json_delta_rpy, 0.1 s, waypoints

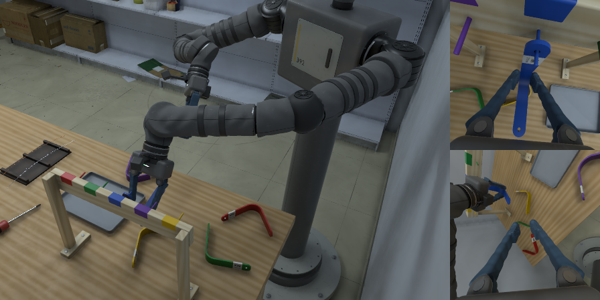R 548 -61 227, 55 46 -69, -23 -72 -66, 24. L 780 84 144, 46 23 -86, 43 -90 -1, 24. Camera 1024 714 872, -50 -61 -61, -80 60 4

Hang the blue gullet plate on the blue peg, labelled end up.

{"right": {"position": {"x": 0.3, "y": 0.8, "z": 0.0}}, "left": {"position": {"x": 17.6, "y": 7.6, "z": -3.0}, "rotation": {"roll": 2.5, "pitch": -5.3, "yaw": -0.1}, "grip": 0.00}}
